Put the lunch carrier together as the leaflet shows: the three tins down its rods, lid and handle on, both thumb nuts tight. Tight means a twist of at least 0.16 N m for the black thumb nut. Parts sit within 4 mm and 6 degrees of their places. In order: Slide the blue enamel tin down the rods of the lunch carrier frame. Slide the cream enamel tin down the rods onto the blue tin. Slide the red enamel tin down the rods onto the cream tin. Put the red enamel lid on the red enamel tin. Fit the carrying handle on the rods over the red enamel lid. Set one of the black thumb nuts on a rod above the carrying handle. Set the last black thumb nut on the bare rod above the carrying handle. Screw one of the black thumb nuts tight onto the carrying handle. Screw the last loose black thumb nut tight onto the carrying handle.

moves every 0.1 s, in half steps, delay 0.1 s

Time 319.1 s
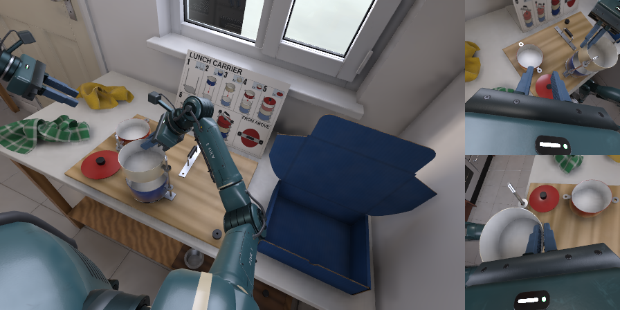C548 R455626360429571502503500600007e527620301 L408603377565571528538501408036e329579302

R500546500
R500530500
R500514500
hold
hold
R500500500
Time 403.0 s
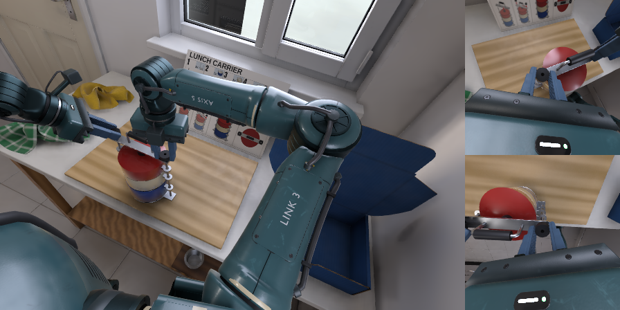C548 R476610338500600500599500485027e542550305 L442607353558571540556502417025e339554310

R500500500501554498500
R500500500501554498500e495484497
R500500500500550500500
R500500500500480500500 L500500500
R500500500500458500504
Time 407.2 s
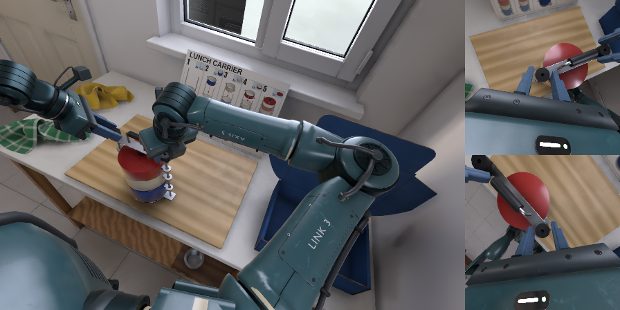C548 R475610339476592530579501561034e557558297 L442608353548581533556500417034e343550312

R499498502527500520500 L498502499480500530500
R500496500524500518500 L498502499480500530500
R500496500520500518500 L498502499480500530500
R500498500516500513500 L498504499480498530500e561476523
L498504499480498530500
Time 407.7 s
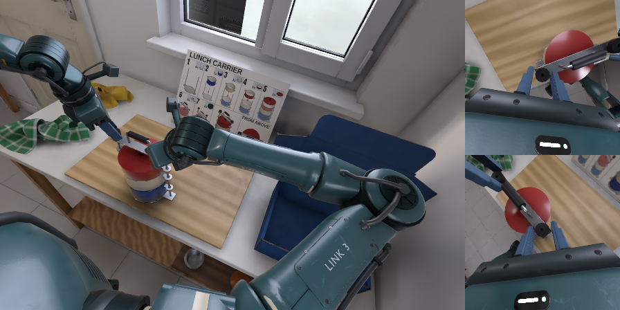C548 R475609339461578549579501561034e567565288 L441608352523596515556500417034e357543319

L498502499480500527500
L497500498481500526500
L498500499486476517500
L500500500495434508500
L499500502499404502500e514474490
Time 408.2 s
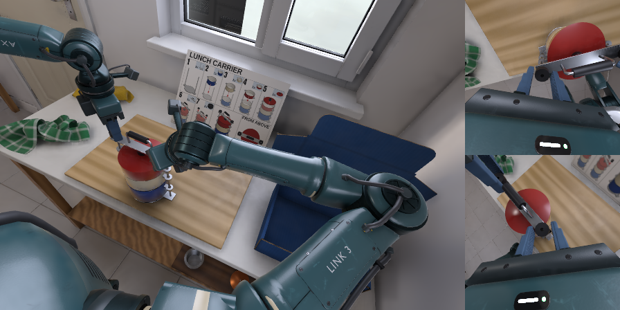C548 R475609339460576551579501561034e568566287 L441609352501600500567500426034e371540324

L497500501501394498500
L500500500501394498500
L500500500500394500500
L500500500500394500500e517472485
L500498500500394500500
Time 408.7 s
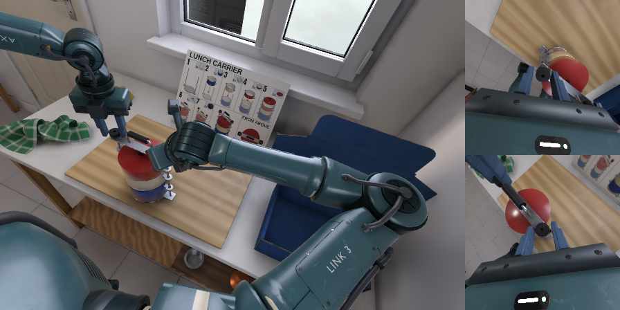C548 R475609339460576551579501561034e568566287 L441609352500600500599500516034e375534321

L500498500500394500500e510486492
L499500502500394500500e504494498
L500502500500394500500e499500502
L500500500501394498500
L500500500501418498500
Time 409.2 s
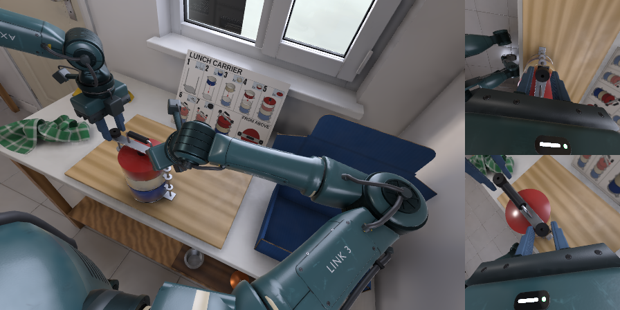C548 R475609339460576551579501561034e568566287 L441609352500600500539500592034e377530319

L500500500500460500500
hold
hold
hold
R500500500500500500490 L500500500500502500487
L501500498
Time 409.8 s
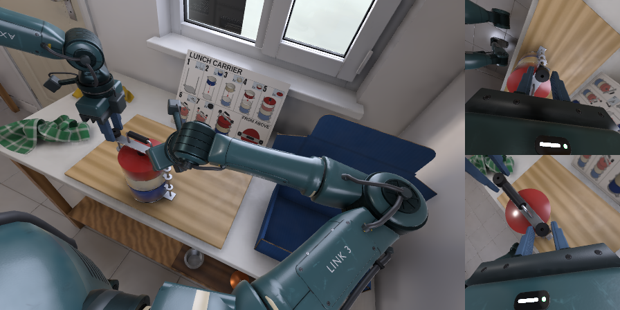C548 R475609339460576551579501561034e568566287 L441609352500600501512499599034e378528318

R500500500501500498500 L501500498500508500500
R500500500 L500500500500522500500
L501500498500556500500
R500500500500500500497 L501502498500590500494
L501502498499606502500
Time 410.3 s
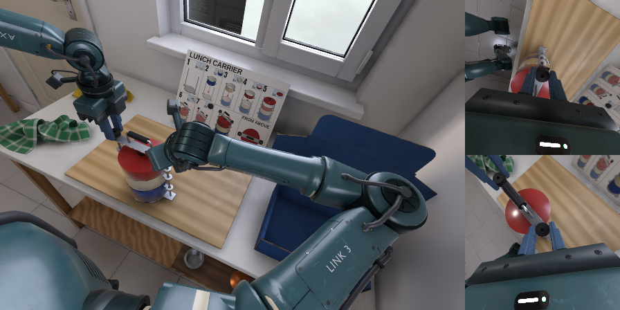C548 R475609339461576551579500561027e568566287 L441609352500600501533499594026e377529319

L501502498499610502500
L501502498500610500500
L501502498500610500500
L501504498499610502500e492522509
L499504497499610502500
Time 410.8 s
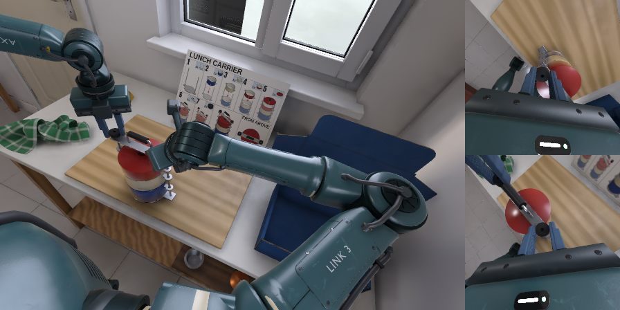C548 R475609339461576551579500561027e568566287 L441609352500600501598499521025e373537323

L499504497499610502500
L499504497499610502500
L499504497499610502500
L499504497499610502500e496518507
L499504497499610502500
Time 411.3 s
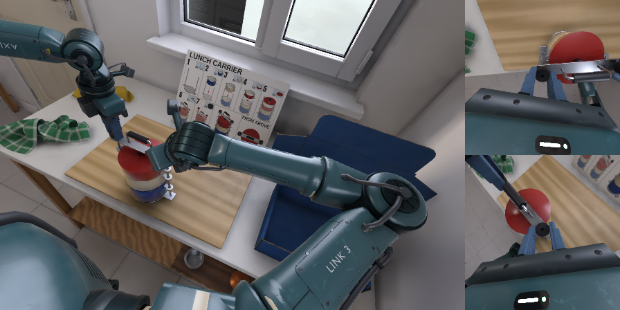C548 R475609339460576551579500561027e568566287 L441609352501600501568500427025e371544326

L499504497499610502500
L500504500499610502500
L500504500500610500500e498514506
L500504500500610500500
L500504500502610501500
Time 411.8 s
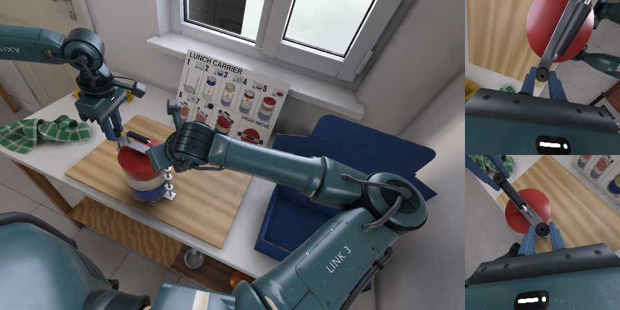C548 R475609339460576551579500561027e568566287 L441609352501600500471500404025e369549327

L500504500502610501500
L500504500500610500500
L501504498500610500500e498514503
L501504498500610500500
L501504498500610500500
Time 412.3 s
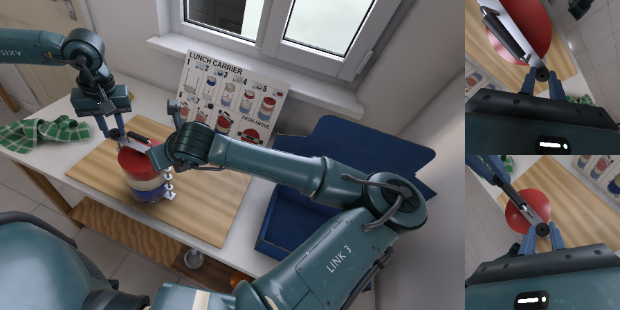C548 R475609339460576551579500561027e568566287 L441609352500600500403500476025e369553329

L501504498500610500500
L501504498500610500500e501510503
L501504498500604500500
L501504498500574500500
L501504498500540500500
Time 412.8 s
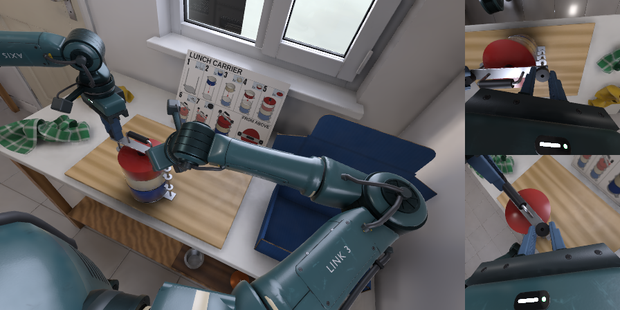C548 R475609339460576551579500561027e568566287 L441609352500600500429500570025e369556329

L501504498500516500500
hold
hold
L500500500
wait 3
L501504498500492500510
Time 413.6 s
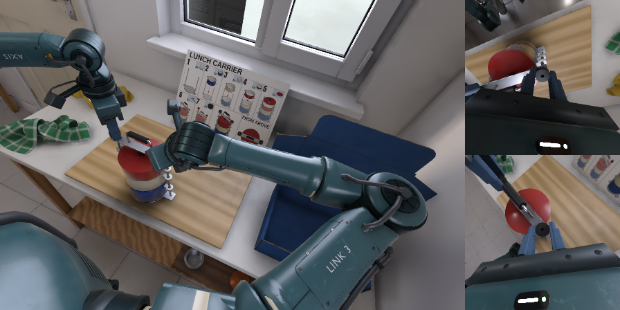C548 R475609339460576551579500561027e568566287 L441609352500600500443500582025e369557330

L501506498500478500508
L501504498500446500500
L501500498500414500500
L502500501500400500500
L502500501500398500500e501484496
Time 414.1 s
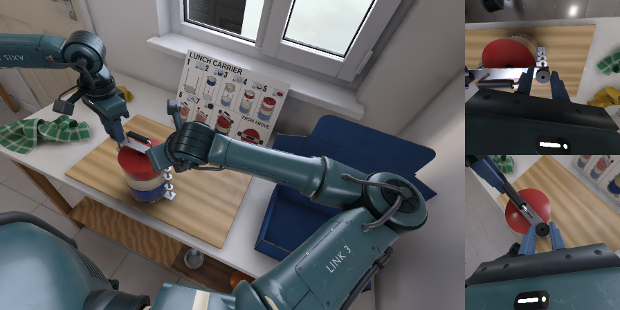C548 R475609339460576551579500561027e568566287 L441609352500600500416500554033e369557330

L500500500500398500500
L500500500501396498500
L500500500501396498500
L498498499500398500500e501482496
L500500500500398500500
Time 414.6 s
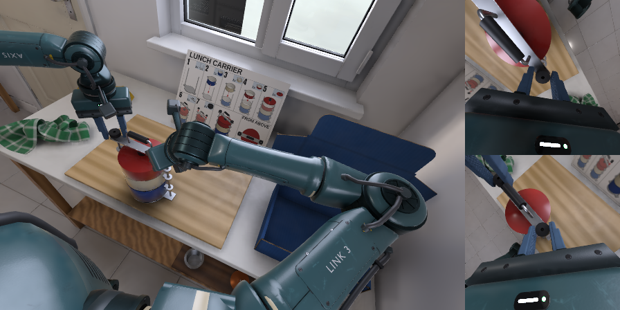C548 R475609339460576551579500561027e568566287 L441610352500600501408501460033e369554329

L502500501500396500500
L499500502500396500500
L500500500501398498500e502482494
L500500500501398498500
L500500500500398500500
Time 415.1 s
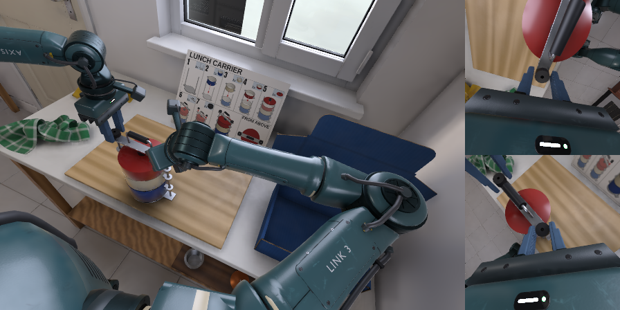C548 R475609339460576551579500561027e568566287 L441610352500600500482500402033e370549328

L500500500500396500500e504480493
L500500500500396500500
L500498500500398500500
L500500500500398500500
L500500500501398498500e505478492
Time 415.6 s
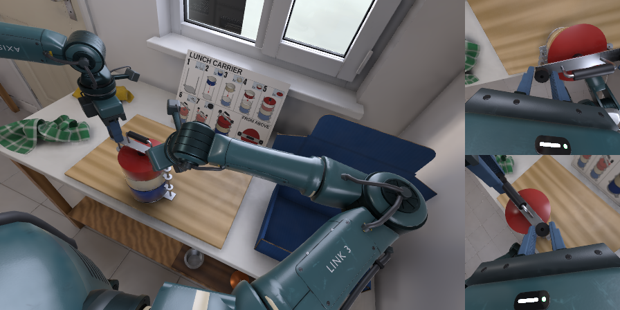C548 R475609339460576551579500561027e568566287 L441610352500600500572500430033e371544326

L500500500501398498500
L498498499500396500500
L500500500500396500500
L499500502500398500500e512476489
L499500502500398500500
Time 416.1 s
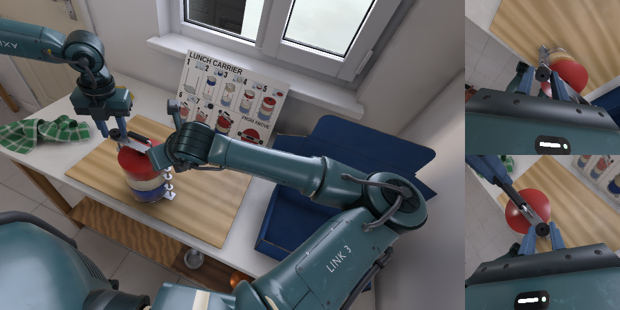C548 R475609339460576551579500561027e568566287 L441610352500600500598500521033e372539324

L500498500501398498500
L500498500501398498500
L500500500498396499500
L500500500498404499500e518474488
L500500500500440500500
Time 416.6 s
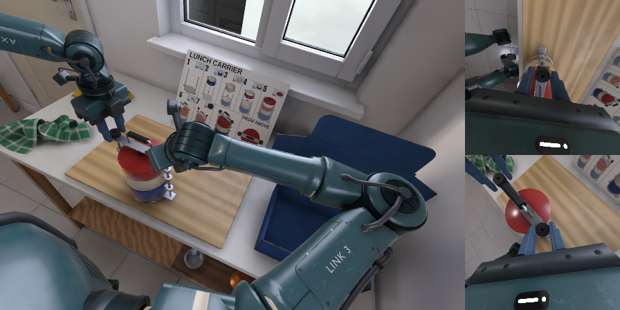C548 R475609339460576551579500561027e568566287 L441610352500600500538500593033e375533321

hold
L500500500
hold
L500500500500502500488
L500498500500508500500
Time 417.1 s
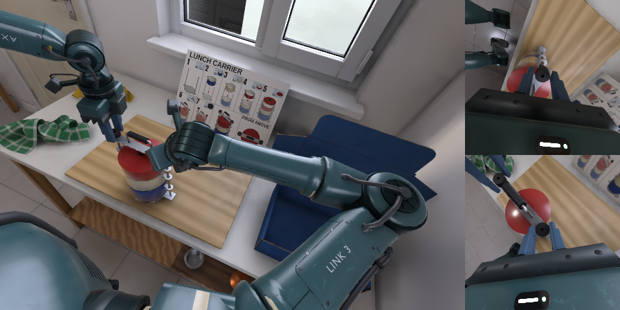C548 R475609339460576551579500561027e568566287 L441610352500600500512500599033e377530319

L500496500500520500500
L500498500500556500500
L500498500500592500500
L500498500500606500494
L500498500500608500500
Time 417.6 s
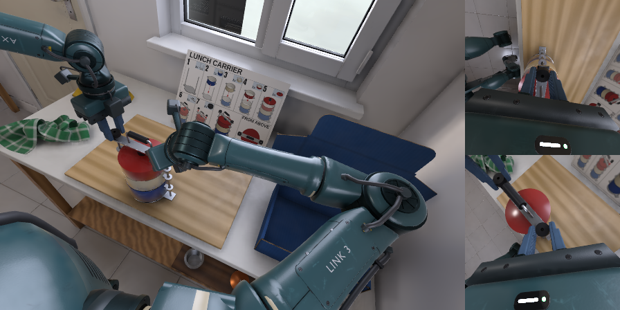C548 R475609339460576551579500561027e568566287 L441609352500600500559500580025e375533321

L500498500502610501500
L500498500500610500500
L500498500500608500500e493518507
L500498500500608500500
L500500500500610500500
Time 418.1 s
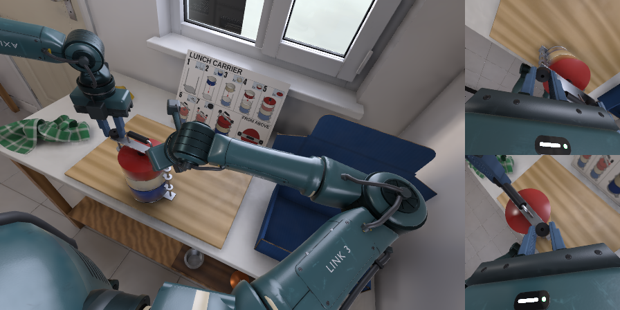C548 R475609339460576551579500561027e568566287 L441609352500600500600500490025e372540324

L500500500500610500500
L501500498500610500500e496516507
L501500498500610500500
L501500498500610500500
L501500498500608500500
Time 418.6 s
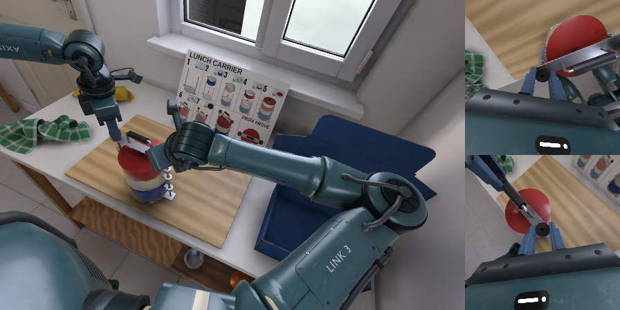C548 R475609339461576551579500561027e568566287 L441609352500600500542500409025e370546326

L501500498500608500500
L501500498500610500500e498512503
L501500498500610500500
L501500498500610500500
L501500498500610500500
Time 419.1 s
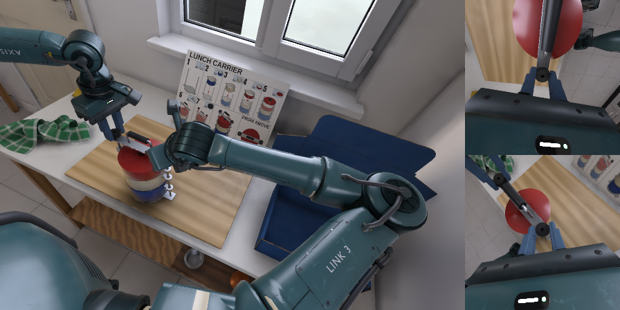C548 R475609339460576551579500561027e568566287 L441609352500600500443500418025e369551328

L501500498500610500500e501508503
L501500498500610500500
L501500498500608500500
L501500498500608500500
L501500498500610500500
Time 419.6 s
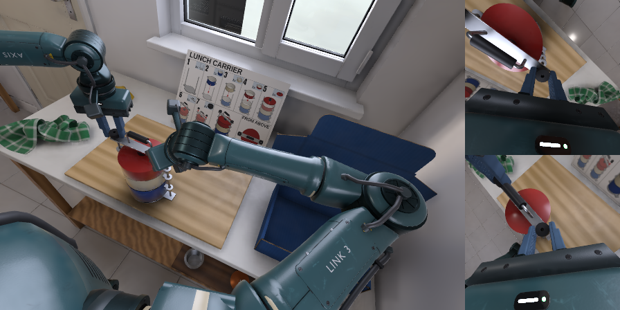C548 R475609339460576551579500561027e568566287 L441609352500600500400500507025e369555329

L501500498500610500500
L501500498500604500500e499508502
L501500498500572500500
L501500498500538500500
L501500498500516500500
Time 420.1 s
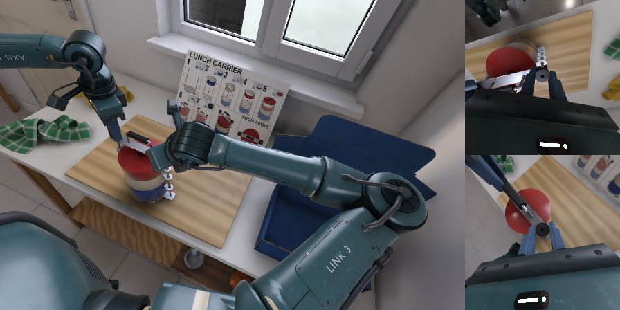C548 R475609339460576551579500561027e568566287 L441609352500600500439500579025e369558330

hold
hold
L501500498498492499510
L501500498498478499508
L499500497500444500500
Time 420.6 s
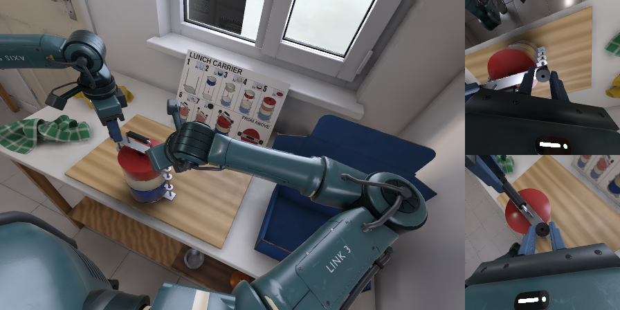C548 R475609339460576551579500561027e568566287 L441609352500600500439500579034e369558330

L498500499500414500500
L500500500500400500500e502484497
L500500500500396500500
L500500500500396500500
L500500500500398500500
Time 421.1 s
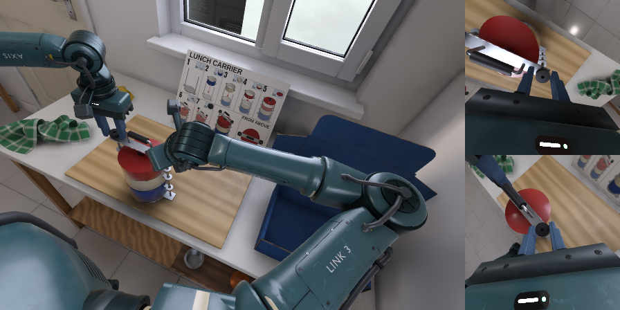C548 R475609339460576551579500561027e568566287 L441609352500600500400500508033e369555329

L499500502500398500500e501482496
L500500500500398500500
L500500500500398500500
L502500501500396500500
L500498500502396501500
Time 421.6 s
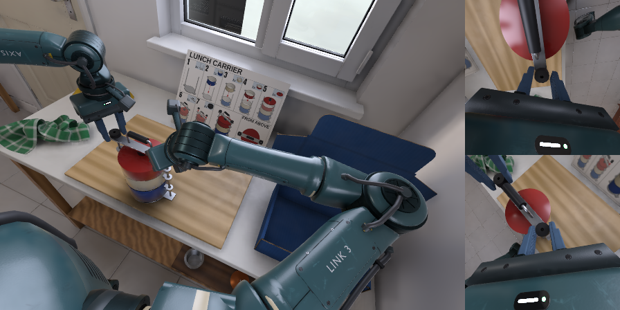C548 R475609339460576551579500561027e568565287 L441609352500600500438500422033e369552328

L500500500502398501500e503478492
L500500500501398498500
L500498500501396498500
L500498500500396500500
L500500500500398500500
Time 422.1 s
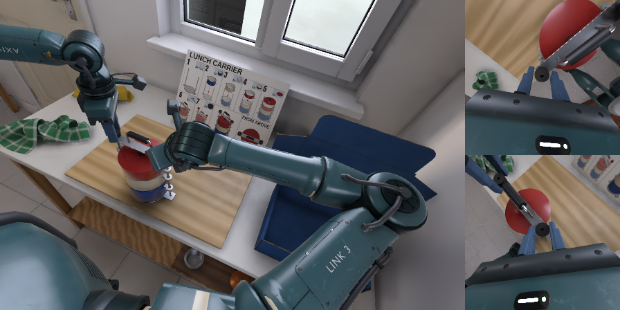C548 R475609339460576551579500561027e568566287 L441609352500600501531500405033e370547327

L499500502500398500500e504480493
L500500500500398500500
L500500500500396500500
L500500500501396498500e505478492
L500500500501398498500
